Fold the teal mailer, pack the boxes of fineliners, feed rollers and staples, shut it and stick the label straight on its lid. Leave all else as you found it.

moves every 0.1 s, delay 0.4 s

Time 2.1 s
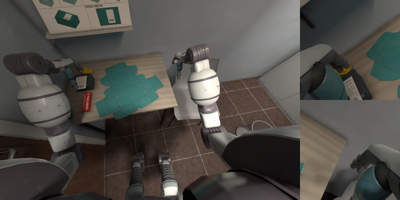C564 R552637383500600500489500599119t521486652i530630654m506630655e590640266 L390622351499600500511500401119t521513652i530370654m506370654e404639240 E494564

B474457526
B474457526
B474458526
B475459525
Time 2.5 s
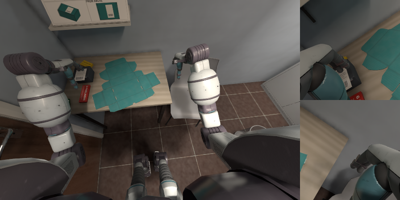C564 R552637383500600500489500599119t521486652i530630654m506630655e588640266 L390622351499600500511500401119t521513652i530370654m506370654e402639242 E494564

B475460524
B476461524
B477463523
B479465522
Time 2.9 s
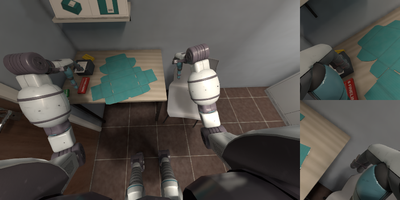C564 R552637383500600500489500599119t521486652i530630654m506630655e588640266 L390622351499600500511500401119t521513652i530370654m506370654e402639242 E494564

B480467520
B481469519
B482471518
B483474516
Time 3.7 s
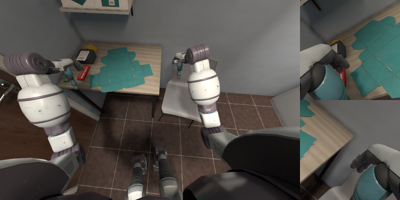C564 R552637383500600500489500599119t521486652i530630654m506630655e589640266 L390622351499600500511500401119t521513652i530370654m506370654e403639241 E494564

B494489507
B496492505
hold
hold
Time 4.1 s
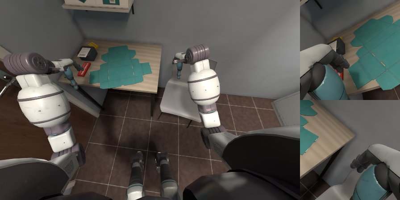C564 R552637383500600500489500599119t521486652i530630654m506630655e589640266 L390622351499600500511500401119t521513652i530370654m506370654e403639241 E494564

hold
hold
hold
hold
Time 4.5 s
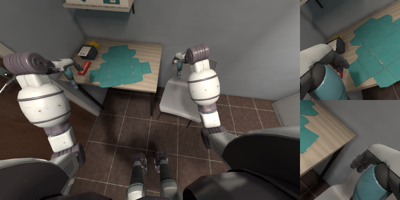C564 R552637383500600500489500599119t521486652i530630654m506630655e590640266 L390622351499600500511500401119t521513652i530370654m506370654e404639240 E494564

R500501500 L500501500
R500510499499500500500e504506499 L500509499499500500500e487502493
R500521497e508515499 L500520498e474507486
R500529497e510523500 L499528498499500500500e466512484
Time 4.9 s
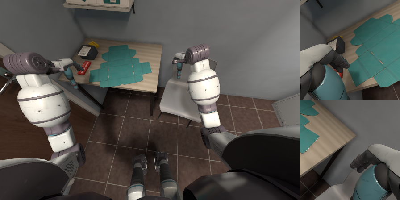C564 R552637383500600500489500599119t521486652i530630654m506630655e590640266 L390622351499600500511500401119t521513652i530370654m506370654e404639240 E494564

R500524500500500500500e509525504 L499524500e467512487
R500517502e509522507 L499518501e467509491
R500511503501500500500e508519509 L500511502e468505494
R500501503e507510508 L500502502502500499500e472496495
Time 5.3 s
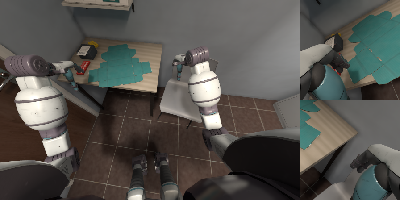C564 R552640379500600498489502599119t521486652i530630654m506630655e592639263 L391624347499600498511498401119t521513652i530370654m506370654e400636234 E494564

R500496502e505502504 Le483493496
L500497500501500500500
hold
hold
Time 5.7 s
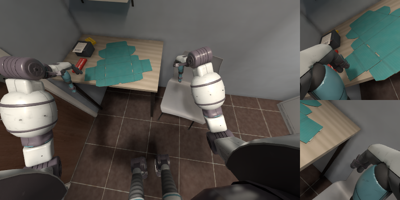C564 R553635375500600499489501599119t521486652i530630654m506630655e596637259 L391620343499600499511499401119t521513652i530370654m506370654e387629225 E494564

E501499
E516486
E544463
E573439
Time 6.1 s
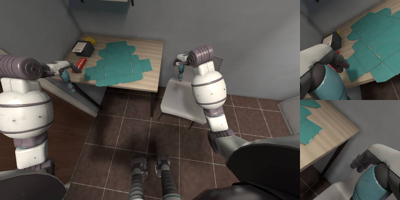C564 R553634375500600499489501599119t521486652i530630654m506630655e597637261 L391618343499600500511500401119t521513652i530370654m506370654e382627224 E494564

E588426
E581432
E554454
hold
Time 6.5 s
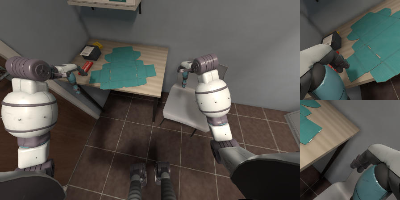C560 R565635369500600499497501600119t521486652i530630654m506630655e599638251 L401620351499600500502500400119t521513652i530370654m506370654e382628233 E499560

hold
hold
hold
hold
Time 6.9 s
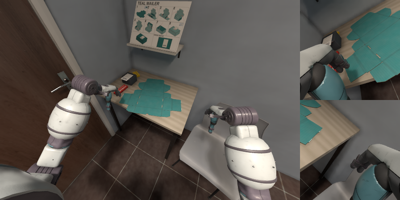C545 R603640339500600499528501596119t521486652i530630654m506630655e600643217 L441625371499600500472500404119t521513652i530370654m506370654e387633265 E516545

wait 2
Li498500500m500510500
Li496500500m500537493
Li493500499m501565468
Li494500499m502561450
Lm503536448
hold
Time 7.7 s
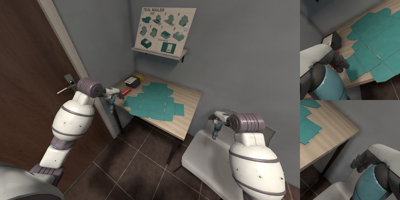C544 R605641337500600499530501596119t521486652i530630654m506630655e600644214 L444625372499600500470500405119t521514652i530370654m506372655e388633267 E518544

Li499500500
Lm500501496
hold
hold
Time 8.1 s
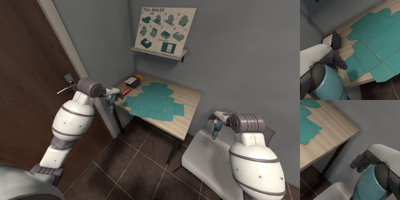C544 R605641337500600499530501596119t521486652i530630654m506630655e600644214 L444625372499600500470500405086t521514652i522371653m508443606e388633267 E518544

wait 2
Ri498500500m500484500
Ri495500500m500452488
Ri493500499m502431459
Ri494500499m503444442
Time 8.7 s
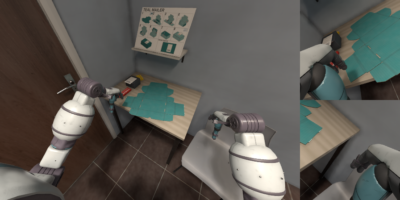C544 R605641337500600499530501596119t521486652i530630654m506630655e600644214 L444625372499600500470500405085t521514652i521371653m508446593e388633267 E518544

Rm503473453
hold
Rm500499493
hold
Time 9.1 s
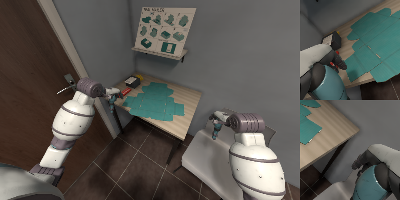C544 R605641337500600499530501596092t521486652i524629653m506569629e600644214 L444625372499600500470500405085t521514652i521371653m508446593e388633267 E518544

hold
hold
hold
hold
R494500511500499500500t500503501i499489502 L506502512498500500500t500497501i500510502
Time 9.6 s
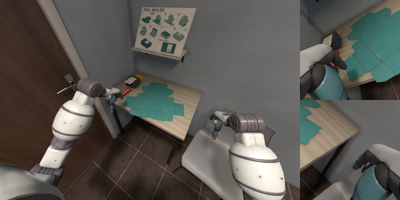C544 R605641337500600499530501596085t521486652i522629653m508554593e600644214 L444625372499600500470500405085t521514652i521371653m508446593e388633267 E518544

R487499521499498501500t500507501i499486502 L513504524497500501500t500493501i500514502
R483499528498497501500t500510501i500485501 L516506532496499502500t500490501i500515501
R484499529498497501500t500511500i500488500 L516507532496499502500t500489500i500512500
R483499528498497500500t500510500i500489500 L516505531496499502500t500490500i500510500
R483498526499497500500t500510500i500489500 L516504530497500502500t500490500i500510500
R483498526499497501500t500510500i500489500 L516504530497500501500t500490500i500511500
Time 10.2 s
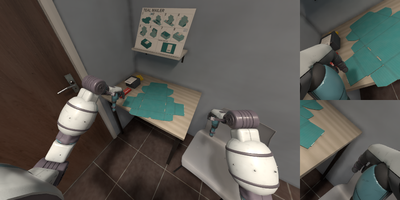C544 R601640342499600498528502596074t522491653i521618654m508554593e599643219 L447626378498600497470497405074t522509653i522382655m508446593e390632273 E518544

R484498527498498501500t500511500i500494500 L515506530497500501500t500489500i500511500
R484498527498498501500t500512500i500495500 L516506530497499501500t500488500i500511500
R484499527499497501500t499500500i500499500 L516506530497499502500t500488500i501511500
R484499526499497501500t500507500i501490499m500500498 L516504530497500502500t500489500i501511500
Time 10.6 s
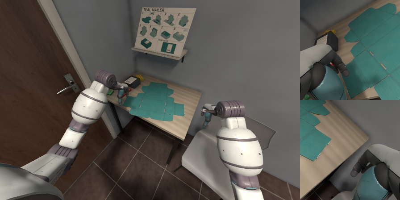C544 R594640354499600495523505597052t522506653i521601654m508554593e596641234 L454629392495599491471489405052t522494653i522398654m508446593e399628289 E518544

R484498527499497501500t500501500i500499500m501500500 L516504530497500502500t500490500i501511500
R483498527499497500500t500505500m500500501 L516505530496500501500t500490500i501511500
R483499527498497500500t500503500i500499500m500500501e501487525 L516506530497499501500t500490500i501511500
R483499526498498501500t501515498i502486498m500500497e509483524 L516505530497499501500t500490500i501510500
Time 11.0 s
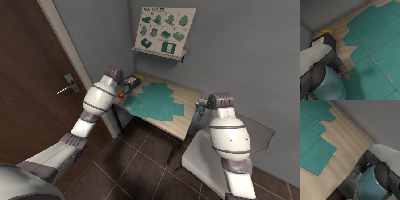C544 R588640364498600492520508598043t521513653i521598654m508554593e593639242 L460631403493599486472484405034t522482653i522409655m508446593e405625298 E518544

R485498527499498501500t500501500i500501500m499500500e505483524 L517506529497500502500t500490500i501505500
R484498527499497501500t500499500m500500501e500484524 L516504530497500502500t500489500i501503500
R483498527499497501500m500500502e505481524 L516505530497500502500t500499500i500501500
R483499526499497501500e504481524 L515506530497499501500t500494498i501510497m500500499
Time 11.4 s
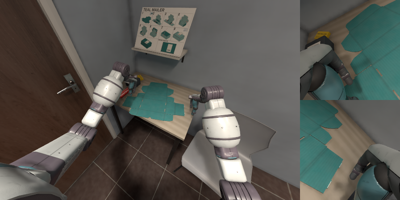C544 R581639375498599489516511598036t521518653i522594654m509554593e591634253 L466633415491597480473478406015t522470653i524423655m508446593e415619309 E518544

R484499526499498501500e504480524 L516506530497499501500t500499500i500501500m500499500
R483499526499497501500e504478524 L516506529497500502500t500496500
R484498527499497501500e507475525 L515506528498500502500m500500501
R484498527498497501500e504474525 L512510524499500501500t500497499i500503499
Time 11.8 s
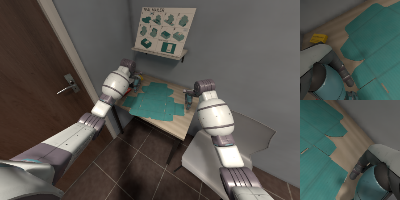C544 R574638386497599486512514598035t521520653i522596654m509554593e593627264 L473635427488596474474472408004t522461653i524427655m508446593e425612320 E518544

R484499527498498501500e496478525 L509514520499500501500t501486496i502515495m500500497
R483497527499498501500 L505516515t499500500i500499500m501500500
R483498526499497501500 L503517511t500494499i500504499m500500498
R483498526499497501500 L502518508t500501501i500497501m500500496
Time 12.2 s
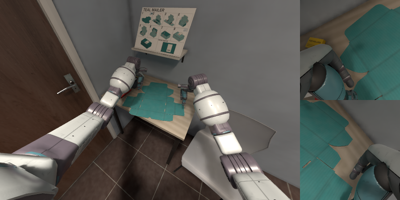C544 R567638396497599484508517598035t521520653i522596654m509554593e595617274 L479637439486594469475466409000t522458653i524428655m508445593e436602329 E518544

R484499528499497501500 L502516508t501494498i501505498m500500496
R483505533499497501500 L502511505t500504502i499494502m500500503
R484512537499497501500
R490522531
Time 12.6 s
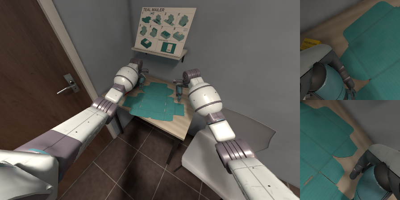C544 R560637408497598480504520598035t521520653i522596654m509554593e589607287 L481645445485594468475465410000t522452652i525434653m508446590e444596334 E518544

R497526521
R502520509
hold
R502501500
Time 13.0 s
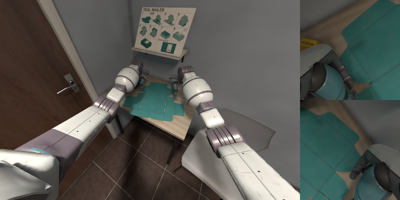C544 R554640420496597477500523597035t521520653i522596654m509554593e580599296 L481647446485594468475465410000t522455653i524429655m508446592e445595334 E518544

R500501500500500500500
hold
hold
hold
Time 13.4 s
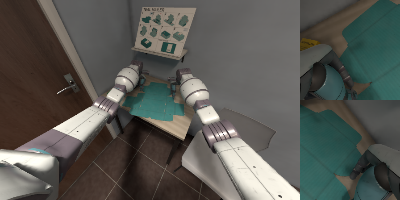C544 R554646424496597478500522598035t521520653i522596654m509554593e576596299 L481647446485594468475466410000t521456654i524428655m508446593e445595334 E518544

L500500500
R500503497 L500502497
R499510494500500499500 L501506493
R499515493 L501510492
R499515496 L501511495
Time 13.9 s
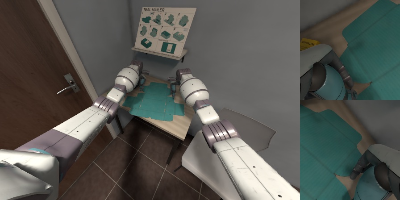C544 R554647424496597478500522597035t521520653i522596654m509554593e576596299 L481647446485594468475466410000t521456654i524428655m508446593e445595334 E518544

R500511499 L500510499
L500510500
R500508498 L500509499
R500507496i500501501 L499507497
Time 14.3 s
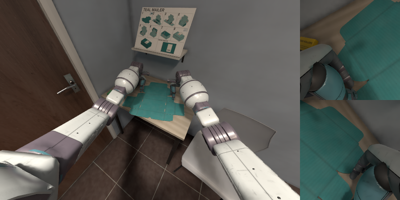C544 R553650422497597478500522597035t521520653i522596654m509554593e576599297 L482650444485594468475466410000t521456654i524428655m508446593e444598332 E518544

R498506489498501500500i500501501 L498506493499501500500i500497500
R496506479498503500500 L498506487499503500500i499496501
R494507470497505500500 L498505483499505500500i499495501
R492506464497507500500 L498504482499507500500i499494502
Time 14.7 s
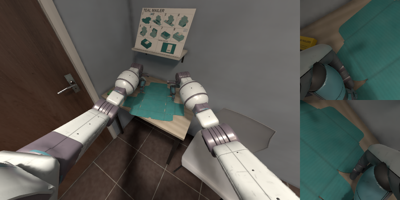C544 R553651423497598480500520598035t521520653i521596654m509554593e576600297 L482651445486594469475467409000t521456654i524430655m508446593e444599333 E518544

R490506461497509500500i501496500 L498505482499509501500t500500499
R489505458497510501500 L498505482499510501500i499495501
R488505456497510501500i501495500 L498505480498510500500
R487505455497510500500 L498505478498510500500
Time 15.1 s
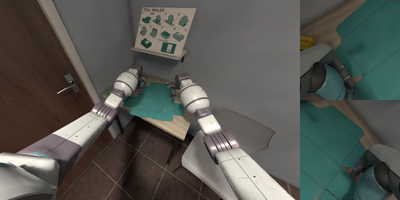C544 R552650416496598481504519598037t521520653i521599655m509554593e579607291 L481651440485594470471467410000t522456654i524430654m508446593e441603329 E518544

R487505456497510500500 L499505478498510501500
R487504458497509500500i500497500 L499505479498509501500
R488504464497508500500 L500505481498508500500i500498501
R490504470497507500500 L499504484499507500500
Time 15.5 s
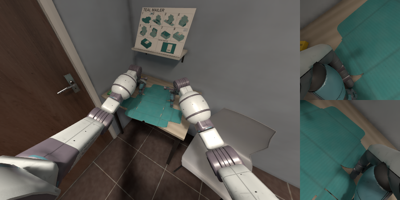C544 R547650400493598482516519597036t521519653i521597655m509554593e582619279 L481651433481594473460467414000t522456653i524427655m508446593e435608325 E518544

R493504479497505500500i500499500 L499505489499505500500
L499505494i500499501
hold
R500505500i500500501
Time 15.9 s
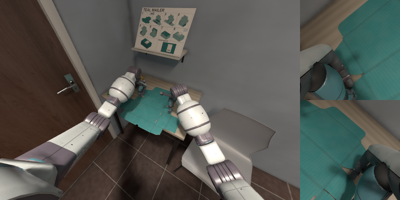C544 R542650382490598482530520593035t521519653i521595655m509554593e582630266 L481651425477594475449467421000t522456653i524426655m508445593e430614320 E518544

Li500499500
R500496500i500501500e508494504 L502500498498501501500
R500482500499500500500e522483511 L506490496498503501500
R492474494504499499500e532481507 L512485490498507500500
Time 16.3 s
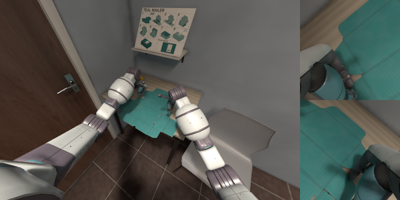C544 R541650378490598482533520592035t521519653i522595655m509554593e581631265 L481651423477594476446467422000t522456653i524427656m508445593e429614319 E518544

R478478480512497497500i500501500e524496491 L516488481498511500500i500501499
R465489467517496496500e509516473 L517497472498513500500
R459494462519496495500e495526464 L517498469498513499500
R459495463519496495500 L517497471497513499500
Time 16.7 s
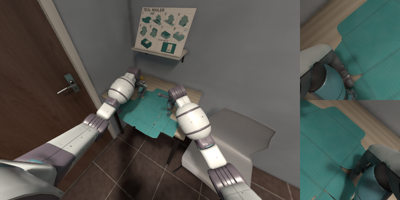C544 R540648377490598481533521592035t521519653i522595655m509554593e585628266 L481650422476594475445466424000t522456653i524426656m508445593e430614319 E518544

R460497464519496495500 L518499471497513500500
R462498464519496495500 L517502474497512500500
R461498463519496495500e496517470 L514506478498510500500
R460498463519496495500e495515472 L508511486498507499500
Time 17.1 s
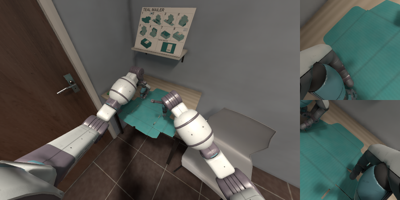C544 R529641368496600502529499596035t521520653i522596655m509554593e590631259 L488646412472593478433465434000t522456653i524427655m508445593e429616318 E518544

R460498464520496494500e494513473 L504515493
R461498465520496494500e492512473 L500513499
R461499464519496495500e491512475
R460507468518497495500e488512478 Li500499501
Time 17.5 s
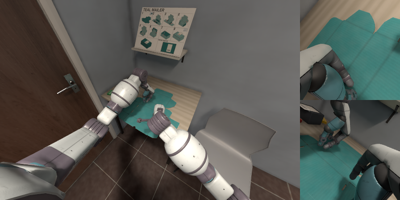C544 R512639352503595532522468592035t521520653i522596655m509554593e588641243 L495647401468593480423463449000t522456653i524427655m508445593e429620314 E518544

R459522477516497496500e485511481 L499504500
R464531489511498497500e484508487
R475532499506499498500e486506494 L499504500i500497501
R484529506e489503499 Li499496501
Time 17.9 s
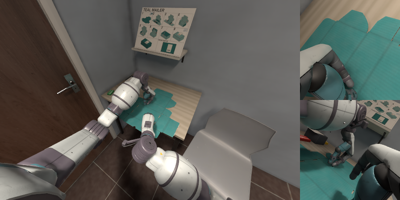C544 R498638341507584554515446583035t521520653i522596655m509554593e586644235 L496651400469593480421463450000t522456653i524429654m508445593e429620313 E518544

R488529508e491503500
R494521513e495500504 Li499495501
R504509519e502498508 Li499494502
R509499519e506496509
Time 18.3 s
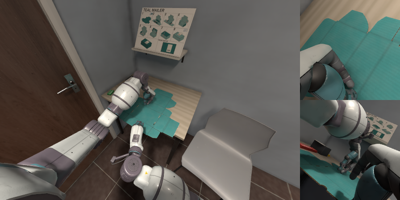C544 R484647335510573567510432573035t521520653i522596655m509554593e579648230 L496651400469593480421463450000t522456653i525430654m508445593e429620313 E518544

R507499510 Li499494502
Li499493502
Li499492502
R499500501
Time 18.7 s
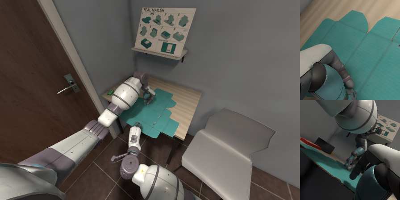C544 R482655340510573568510432572035t521520653i522596655m509554593e577648231 L496651400469593480421463450000t522456653i524430654m508445593e429620313 E518544

L499506500i499492501
L499508500i499491501
L499510500i498491502
L499510499i498490503
